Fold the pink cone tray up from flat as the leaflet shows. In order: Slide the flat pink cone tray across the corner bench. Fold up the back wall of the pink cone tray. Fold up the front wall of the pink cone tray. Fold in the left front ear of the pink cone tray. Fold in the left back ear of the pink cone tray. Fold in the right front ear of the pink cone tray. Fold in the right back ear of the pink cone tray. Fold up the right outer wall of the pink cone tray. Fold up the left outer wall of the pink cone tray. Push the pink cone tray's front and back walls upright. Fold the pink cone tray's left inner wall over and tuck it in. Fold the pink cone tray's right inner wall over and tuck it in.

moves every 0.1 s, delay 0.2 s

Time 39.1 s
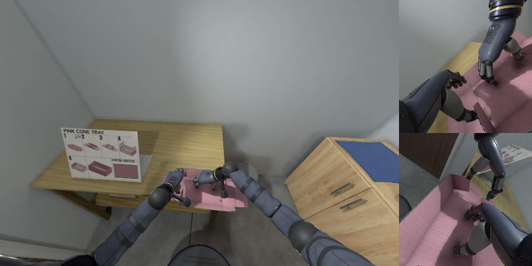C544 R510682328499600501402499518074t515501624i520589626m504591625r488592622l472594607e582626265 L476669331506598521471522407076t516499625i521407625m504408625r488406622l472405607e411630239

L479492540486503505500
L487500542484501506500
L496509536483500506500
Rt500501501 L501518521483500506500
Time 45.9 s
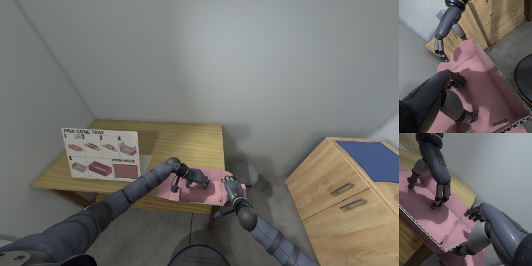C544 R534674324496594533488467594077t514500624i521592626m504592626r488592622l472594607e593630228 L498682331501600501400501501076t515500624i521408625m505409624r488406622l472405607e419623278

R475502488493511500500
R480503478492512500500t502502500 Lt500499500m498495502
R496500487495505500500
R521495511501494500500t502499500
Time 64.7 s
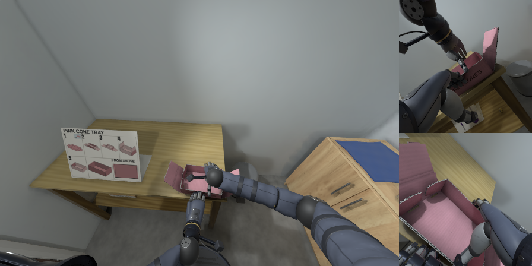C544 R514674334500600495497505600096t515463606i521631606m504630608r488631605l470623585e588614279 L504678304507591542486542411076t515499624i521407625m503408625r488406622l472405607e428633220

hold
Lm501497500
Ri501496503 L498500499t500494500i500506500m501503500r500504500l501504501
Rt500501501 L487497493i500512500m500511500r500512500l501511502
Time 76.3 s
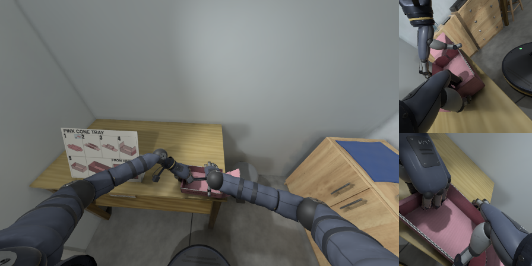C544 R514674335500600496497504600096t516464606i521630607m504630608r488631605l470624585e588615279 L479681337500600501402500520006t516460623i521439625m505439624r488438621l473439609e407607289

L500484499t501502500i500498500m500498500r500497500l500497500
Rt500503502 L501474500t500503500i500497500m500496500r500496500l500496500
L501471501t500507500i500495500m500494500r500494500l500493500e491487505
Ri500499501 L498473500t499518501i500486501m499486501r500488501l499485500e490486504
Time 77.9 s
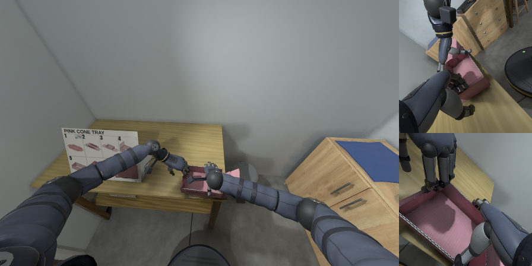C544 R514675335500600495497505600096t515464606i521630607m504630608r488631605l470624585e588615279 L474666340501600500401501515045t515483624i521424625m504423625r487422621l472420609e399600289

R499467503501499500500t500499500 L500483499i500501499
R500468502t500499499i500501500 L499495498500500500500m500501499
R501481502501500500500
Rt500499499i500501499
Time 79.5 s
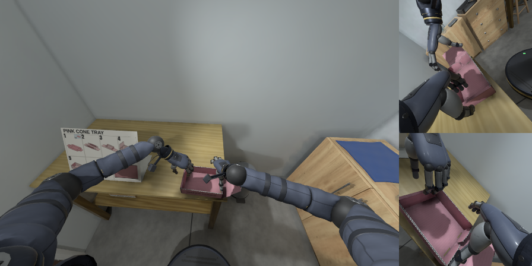C544 R528656332495600502472496596096t515475616i521617617m504617620r488617616l473607600e610602273 L481660337500600500401500515046t515484624i521422625m504423625r487422621l472420609e401599292

R535490490504484504500t500504502i500485505m500487503r500486503l500490505e538466472 L519503495
R536491489504484504500t500506503i500487503m500488501r500488501l500491504e533465472 L520505495
R538494488504483504500t500508504i500491501m500487500r500489500l500492503e528465473 L518508496
R537497489504484504500t500509504i500488500m500488500r500489500l500490501e523464477 L516510497
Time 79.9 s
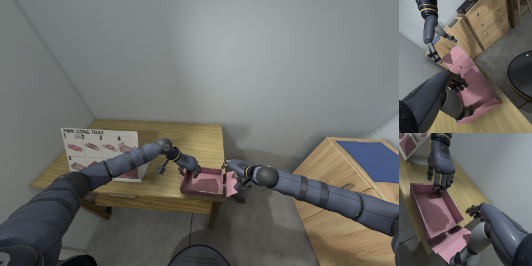C544 R544651327488599507449488585096t515482620i521599625m504600625r488599622l472593608e628587261 L491661335500600500401500515046t515484624i521422625m504423625r487422621l472420609e407602293

R528500492503488503500t500511503i500489500m500488500r500489500l500495500 L510509498
R518501495502491502500t500510502i500489500m500490500r500489500l500497500 L504508499
R514502495501493502500t500509501i500495500m500495500r500496500 L502509499
R515501495501493502500t500512500i500496500m500497500r500497500l500499500 L502508499
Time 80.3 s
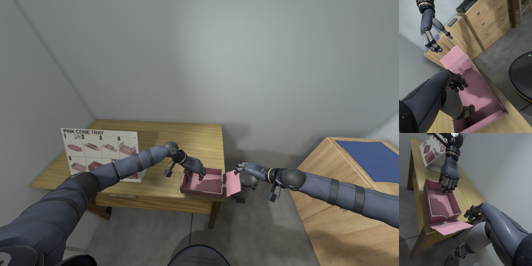C544 R556650324482598509434481573075t515495624i521585626m504584625r488585622l473585609e635574254 L495665335500600500401500515046t515484624i521422625m504423625r487422621l472420609e410604294

R516502495502494501500t500511500 L502508499
R516503496502494501500t500511500i500498500 L502508500
R514503496501494501500t500503500i500496500m500498500 L501507500
R513503496501494501500t501516499i500490499m500495499 L500507500
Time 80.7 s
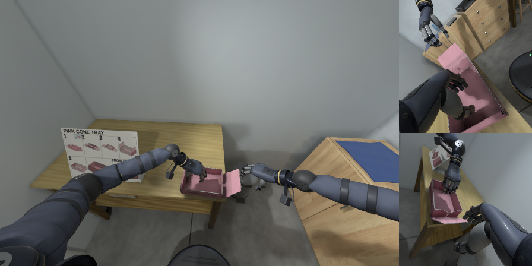C544 R563651322479597510428478566059t515508625i521581626m504582625r488582622l473583609e637568253 L496669334500600500401500515046t515484624i521422625m504423625r487422621l472420609e412606294

R513503495502493501500t500502500i500499500m500499500 L500508499
R513503495502493502500t500501500i500504500m500502500 L501508499
R513512496503490502500t499496500 L501511500e503502501
R511525498504486503500 L500517500e505503500
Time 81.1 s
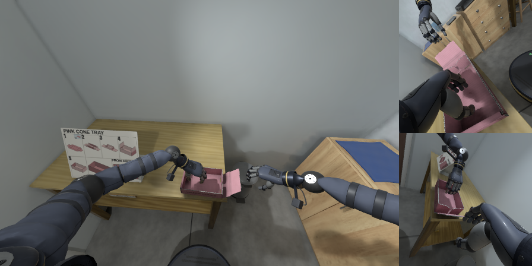C544 R569652320476597510423475558050t515514625i521578625m504580625r488582622l473583609e638572246 L497673334500600500401500515046t515484624i521422625m504423625r487422621l472420609e413607293

R503533502504484504500t500499500 L500514500
R494535505505483504500
R489536506505483504500
R488536507505484503500
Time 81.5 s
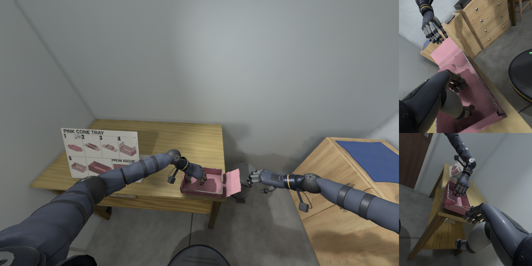C544 R570665320468594510413467537053t515513624i521581625m504581625r488582622l473583609e633584250 L497678334500600500401500515046t515484624i521422625m504423625r487422621l472420609e414608293

R491525505503489502500
R496510501501495500500
L500500500
hold
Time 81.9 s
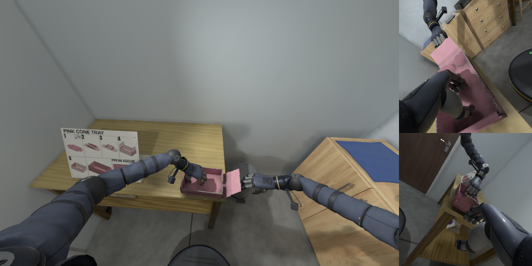C544 R566676322463593508410462520053t515513625i521581625m504581625r488582622l473583609e626595256 L497678334500600500401500515046t515484624i521422625m504423625r487422621l472420609e415608293

hold
hold
L500510500500499500500
R497500501500500501500 L500519499
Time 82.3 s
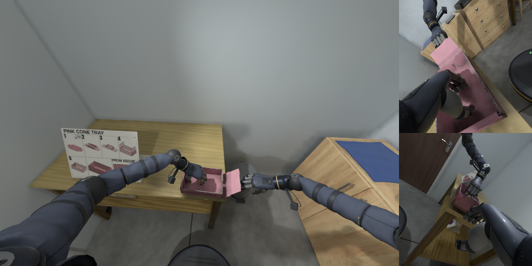C544 R566676322463593508409463520053t515513625i521581625m504581625r488582622l473583609e626595256 L497678334500600500401500515046t515484624i521422625m504423625r487422621l472420609e415608293

R479503505500497502500 L500517498
R460506509501494504500 L500509499
R458502509501494505500 L498510499
R466496507501496506500
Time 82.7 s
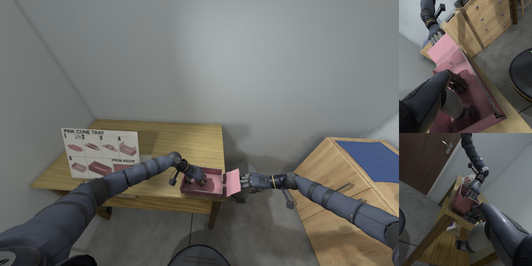C544 R557677325460591507410459515053t515513625i521581625m504581625r488582622l473583609e621599261 L497682335500600501401500514047t515485624i521423625m504423625r487422621l472420609e416610293

R474489506501499507500 Lt499498501m500499501
R479484504501500507500
R483479504501500506500m500500501 Lt500494499i500502500m500501500
R485478503500500504500 Lt500489499i500504500m500502500
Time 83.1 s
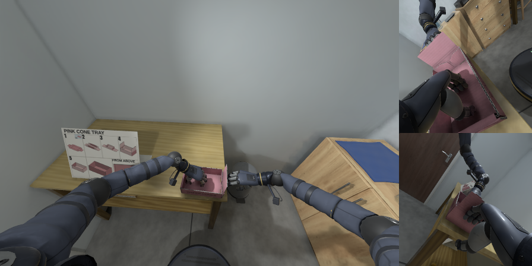C544 R544672327451587507414450512053t515513625i521581625m504581625r488582622l473583609e617603263 L497682335500600501401500514047t516485625i521423625m504423625r487422621l472420609e417610293

R483481504500500502500e500502498 Lt500490499
R479488504m500503500 Lt500491499i500503500
R476499504499500499500 Lt500492499
R477508505499500496500i500505500 Lt500494499i500502500m500499500
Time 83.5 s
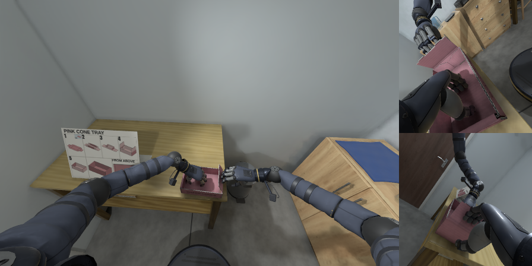C544 R537664328448585508416447512051t515513625i521577625m504579625r488582622l473583609e617603263 L497682335500600501401500514045t516484624i521423625m504424625r487422621l472420609e416610293

R481514504499500491500 Lt500496500
R486516503498500487500i500504501m499502501 Li500501500
R490513502497500485500i500500501 Lt500498500
R493509502497500483500i500499500e498478526
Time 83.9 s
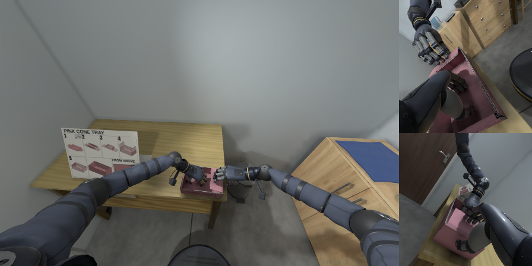C544 R529669329458591506410458512054t515513625i521582625m504581625r488582622l473584609e613603269 L497682335500600501401500514044t516483624i521423625m504424625r487422621l472420609e417610293

R494507502498500482500m500501500e496474530 Li500501500
R494508502498500482500i500499500e492474531 Lt500499500
R495508502497500483500 Lt500498500
R497506503497500485500m501499500
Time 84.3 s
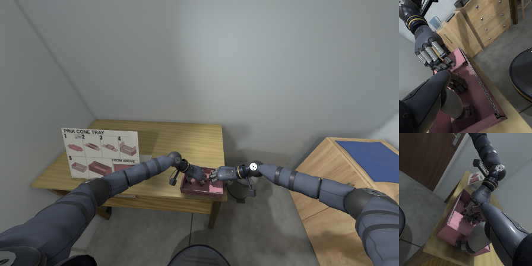C544 R527673329483599503402483513055t515512625i521581625m503583626r488582622l473584609e611593282 L497682335500600501401500514045t516483624i521423625m504424625r487422621l472420609e417610293

R499504502499500491500 Lt500497500
Lt500496500
R500502501499500499500m500499500 Li500502500
Rm500498500
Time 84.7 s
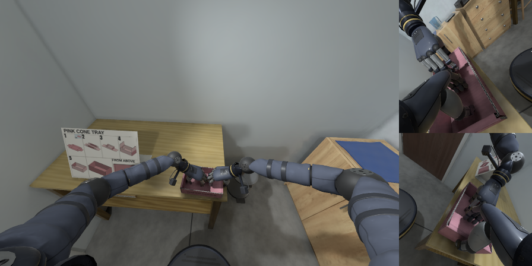C544 R527674329497600501401497514054t515512625i521581626m504583626r488582622l473584609e608587288 L497682335500600501401500514045t516483624i521423625m504424625r487422621l472420609e417610293

R500501501i500500499
R501502501t500504500m500499500r500496500l500496500
R504505501500497499500t500512500r500488500l500488500
R507507500500495498500m500500499r500488500l500488500
R507509500t500503500m500499500r500491500 Lt500497500
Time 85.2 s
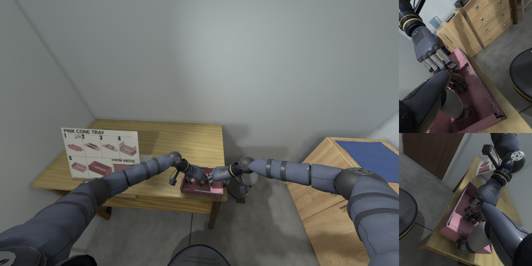C544 R527674329498600501401498513052t515514625i521581625m504582626r488580622l473581609e607588288 L497682335500600501401500514044t516483624i521423625m504424625r487422621l472420609e417610293

R506509500499499499500t500503499i500496500m500498500r500501499l500505500
R505508500t500504499i500493500m500496500r500500499l500504500
R504506501r500500499
R502504501500500500500t500504499i500495500m500497500l500499500
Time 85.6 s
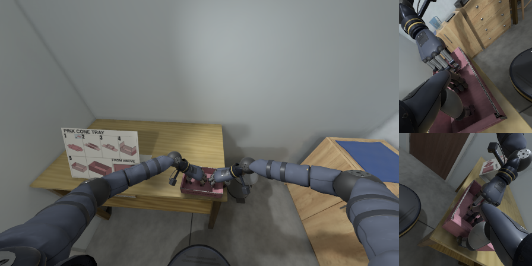C544 R530677328500600500400500509043t515522624i521579625m504581625r488574622l472575609e607589287 L497682335500600501401500514044t516483624i521423625m504424625r487422621l472420609e417610293

Ri500495500m500497500l500498500
Rt500503500l500498500
Ri500495500m500498500l500498500
Rt500502500m500498500l500498500
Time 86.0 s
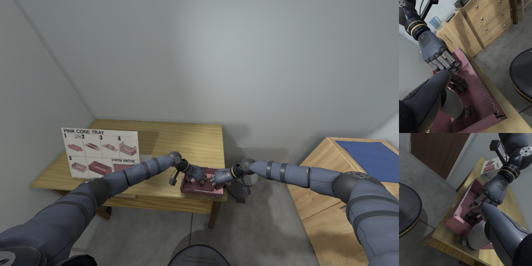C544 R530679328500600500400500509034t515527623i521576625m504577625r488574621l472574609e607590287 L497682335500600501401500514044t516483624i521423625m504424625r487422621l472420609e417610293

Rt500502500i500495500m500497500l500498500
R501501502t500503500l500498500
R503500501i500495499l500498500
R503499501t500504499i500494499m500497499l500498500
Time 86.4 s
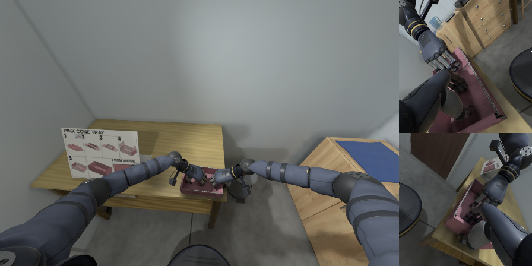C544 R530679328500600500400500509031t515528624i521574626m504574625r488574621l472572609e607590287 L497682335500600501401500514044t516483624i521423625m504424625r487422621l472420609e417610293

R502499501t500504499i500493499l500498500
hold
Rt500503499m500498500l500499500
Rt501505499i500494499m500498500r500499500l500499500
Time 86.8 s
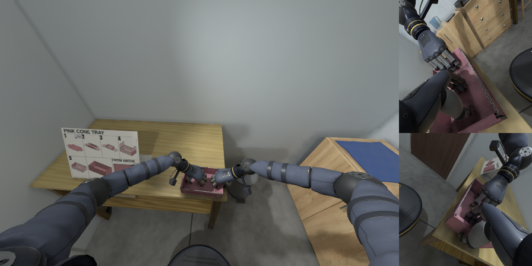C544 R531678328500600500400500509025t515532623i521572625m504572625r488574621l472569609e608589287 L497682335500600501401500514044t516483624i521423625m504424625r487422621l472420609e417610293

Rt501506499i500493499m500497500
Rt501507499i499493499l500499500
R501500501t501508498i499492499m500497500r500499500l500498500
Rt501510497i499491498m500496499
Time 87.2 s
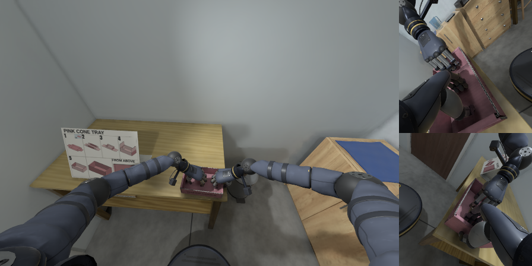C544 R531678328500600500400500509022t516533623i521570625m504570625r488573621l472568609e608589287 L497682335500600501401500514044t516483624i521423625m504424625r487422621l472420609e417610293

R501500502t501511497i500490498r500498500l500498500
Rt501512496i500489497m500495499
Rt501513496r500498500
R500500501t501514495i499488497m500495499r500498500l501499500
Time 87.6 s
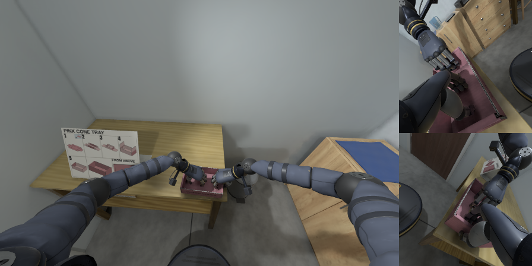C544 R531678328500600500400500509019t516535623i521569626m504569625r488571621l472566609e608589287 L497682335500600501401500514044t516483624i521423625m504424625r487422621l472420609e417610293

Rt501515494i499488497m500495498r500498500
Rt501516494i500487497m500494498r500498500l500499500
Rt502517493r500498500
R501499501t502518493i500486496r500498500
Rt502520492m500494498r500498500l500499500
Rt502520492i499485496m500493498r500497500
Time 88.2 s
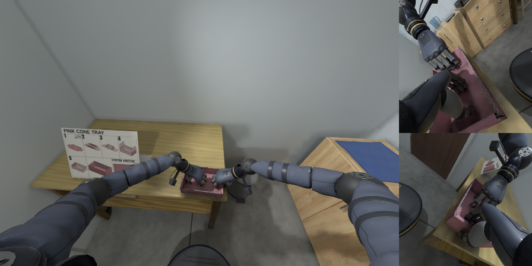C544 R531678328500600500400500509018t516535623i522568626m504568625r488568621l472565609e608589286 L497682335500600500401500514044t516483624i521423625m504424625r487422621l472420609e417610293

Rt502521492i499484496
Rt502522491i499483495m501492498r500497499
Rt502524490m501492497r500497499l500499500
Rt502525489i499482494m501491497
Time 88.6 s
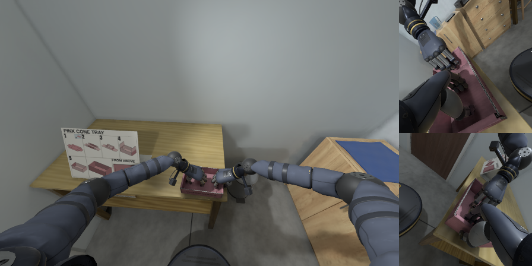C544 R532678328500600500400500509017t516535623i521568626m504567625r488566622l472564609e608589286 L497682335500600500401500514044t516483624i521423625m504424625r487422621l472420609e417610293

Rt502526489i499481494m500491497
R501499501t503527488m500491497r500497499
R501498501t503528487i499481494m500491497l500499500
Rt503528487i499482494m500492497r500498500
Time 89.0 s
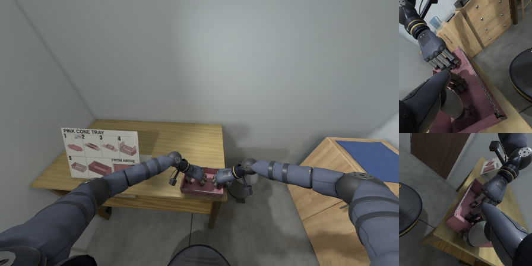C544 R532678328500600500400500509014t515537623i521565625m504565625r487565621l472563609e608589286 L497682335500600500401500514044t516483624i521423625m504424625r487422621l472420609e417610293

Rt503528486i499482493m500492497r500498500l500498500
Rt504527486r500498500
Rt504528485i499483493m500494498r500497500l500498500
R497499502t504529485m500493498
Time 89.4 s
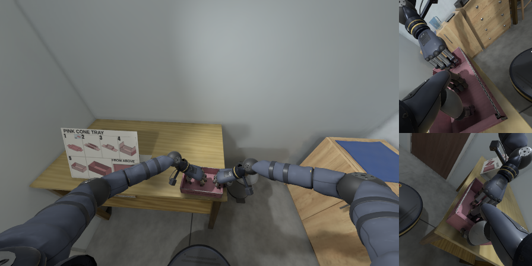C544 R532678328500600500400500509004t515541622i521560624m504560623r487561620l472561609e609589286 L497682335500600500401500514044t516484624i521424625m504424625r487422621l472420609e416610293

R497503502t503523489i500486495m500495499
R497506502t502517492i500489496m501497499
R497510501t502513495i500492498m501498500e495503502
R497513501t501510497i500494499m500499500
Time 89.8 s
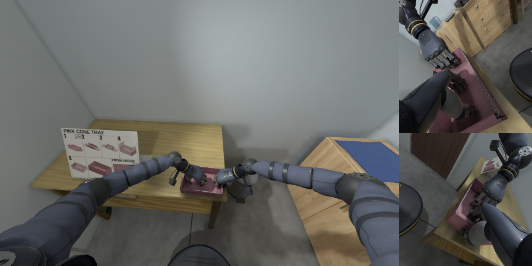C544 R532679329500600500400500509004t515541622i521560624m504560624r487560621l472560609e608590286 L497682335500600501401500514044t516483624i521424625m504424625r487422621l472420609e416610293

R498512501t501508497i500496499m500500501r500501500
Rt500507498i500498499m500501500r500500501
Rt500506498 Lt500497500
Rt500505499i500498500
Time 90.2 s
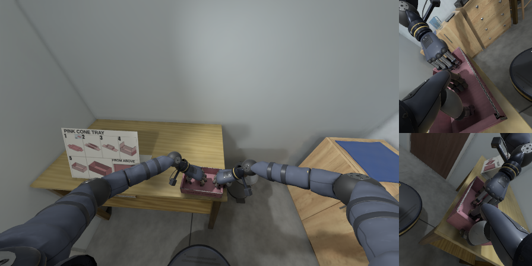C544 R532681329500600501400500509006t516539623i521559624m504560624r487560621l472560609e607591287 L497682335500600501401500514044t515483624i521424625m504424625r487422621l472420609e417610293

R498504500t500504499i500499500
R498501500t500501500
R498495500t500499500i500501500r500501500l500501500
R498485500t500498500i500502500m500502501r500503500l500503500
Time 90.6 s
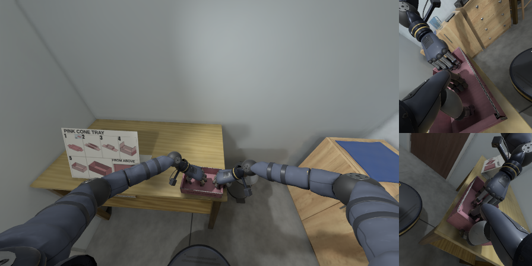C544 R532681328500600501400500509007t515538623i521560625m504561624r487560622l472560609e607591287 L497682335500600501401500514044t515483624i521424625m504424625r487422621l472420609e417610293

R499476501t500498499i500504500m500504500r500505500l500504500
R499473501t500497499i500505500m500505500r500506500l500506500
R501473501t500484500i500514500m500513500r500513500l499515500
R511476499t500479501i500513501m500512501l499515500e514482496
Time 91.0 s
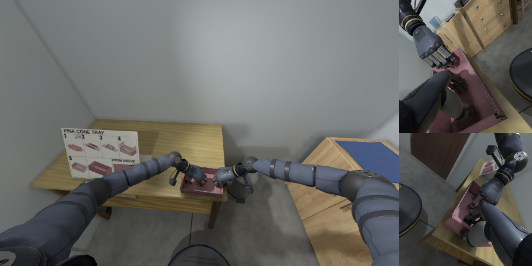C544 R532672328500600501400500509015t515534623i521563625m504564624r487565622l472564609e610585287 L497682335500600501401500514044t516483624i521423625m504424625r487422621l472420609e417610293

R518482500t500485501m500509501r500509500l501511500
R517495504499503500500t500495500
R512508508499505500500i500501500r500502500 Lt500497500
R506516506500504500500t500501500m500501500
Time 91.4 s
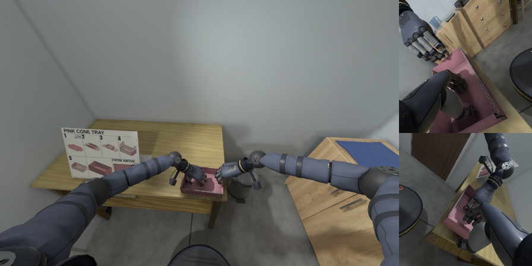C544 R538664328500600500401500511046t515516624i521576626m504576625r487577622l472580610e616580284 L497682335500600501401500514044t516483624i521423625m504424625r487422621l472420609e417610293

R501517503
R501514501i500501500
R502511501
R502505501m499504502
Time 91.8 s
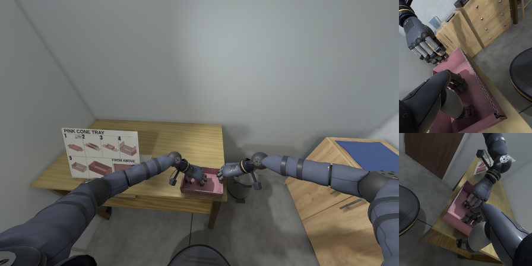C544 R539667330498600501401498514043t515516624i521575625m505574624r487577622l473580610e616582284 L497682336500600501401500514044t515483624i521423625m504424625r487422621l472420609e417610294

R503500501i500503500
R502500501i500503500m499504502
Ri500501500
hold
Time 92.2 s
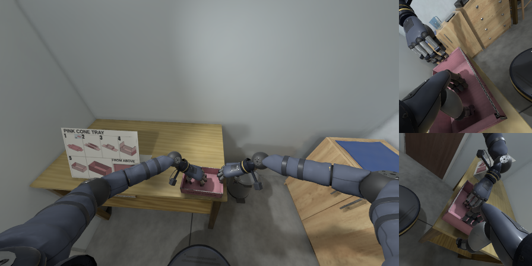C544 R539666330499600501401499514046t515517624i521578625m504577625r487577622l473580610e616581283 L497682335500600501401500514044t515483624i521424625m504424625r487422621l472420609e417610293

R500501502i500499500
R500497500m500503501 L498505499499499500500
R501483495499504500500 L498488499499497500500
R505469489499508500500m500499500e517475491 L498468499500496500500
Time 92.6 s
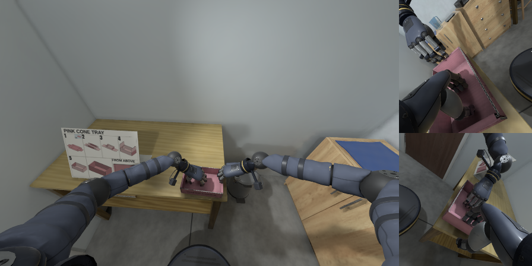C544 R539666329500600501401500514047t515517624i521578625m504579626r487577622l473580610e616581283 L497682335500600500401500513044t515483624i521423625m504424625r487422621l472420609e416610293

R510463483500509500500e522472484 L498454499501495500500t500502501i500498501m500499501
R515464480500509500500e523475478 L496453497500494500500
R518467481500509500500m500499499e523477474 L489457495500494500500
R517472485500508500500 L481461495500495500500
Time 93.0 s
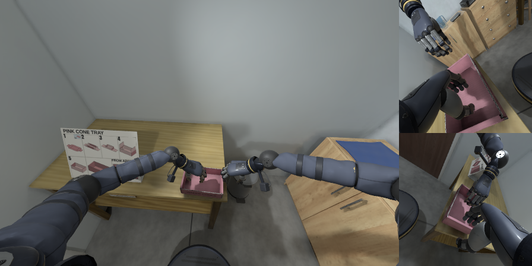C544 R544651322500600500404500527046t515517624i521577625m504578626r487577622l473580610e626570276 L496665334500600500400500506045t515483625i521423626m504423626r487422621l472420609e408604293

R509484491 L472468494499495500500
R502495497499501500500 L466472492499495500500
L463474491499495500500
L467477492500495500500
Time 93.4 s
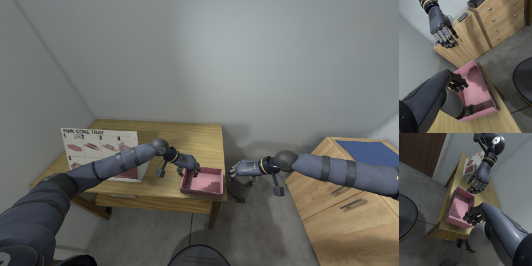C544 R548643318499600500406499534046t515517624i521577625m504577625r487577622l473580610e631565268 L484649331500600501400500498046t515483625i521422626m504422626r487422621l472420609e395596288

L481487495
hold
L501501500499500500500
hold
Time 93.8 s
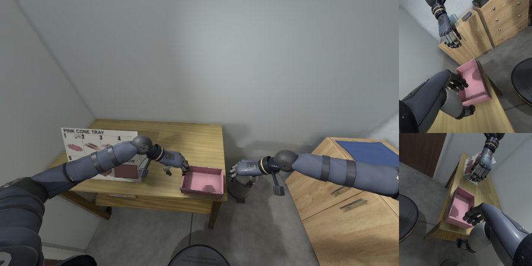C544 R548643318500600500406500534046t515517624i521577625m504577625r487577622l473580610e631565269 L475643329500600501400500493046t515483625i521422626m504422626r487422621l472420609e387591283

hold
hold
hold
L499501500
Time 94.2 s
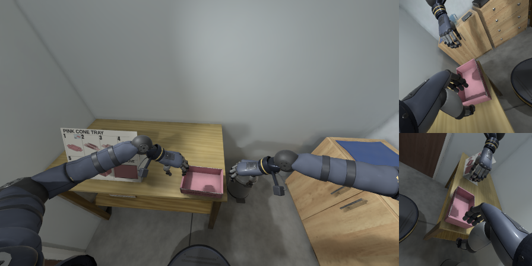C544 R548643318500600500406500534046t515517624i521577625m504577625r487577622l473580610e631565268 L475643328500600500400500493046t515483625i521422626m504422626r487422621l472420609e387591283

hold
hold
hold
hold
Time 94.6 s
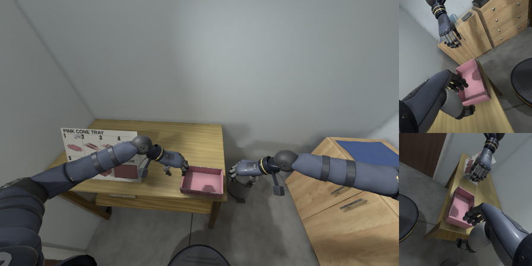C544 R548643318500600500406500534046t515517624i521577625m504577625r487577622l473580610e631565268 L475643328500600500400500493046t515483625i521422626m504422626r487422621l472420609e387591283

hold
hold
hold
hold
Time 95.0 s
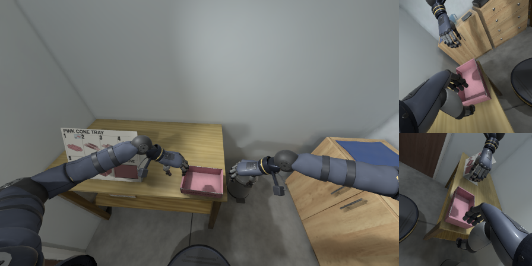C544 R548643318500600500406500534046t515517624i521577625m504577625r487577622l473580610e631565268 L475643328500600500400500493046t515483625i521422626m504422626r487422621l472420609e387591283

hold
hold
hold
hold
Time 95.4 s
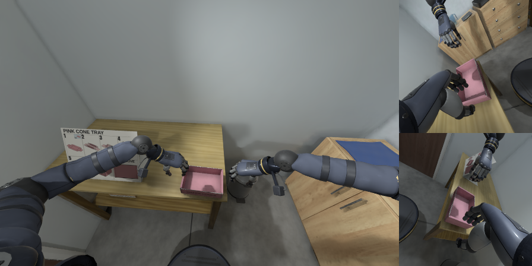C544 R548643318500600500406500534046t515517624i521577625m504577625r487577622l473580610e631565268 L475643328500600500400500493046t515483625i521422626m504422626r487422621l472420609e387591283

done
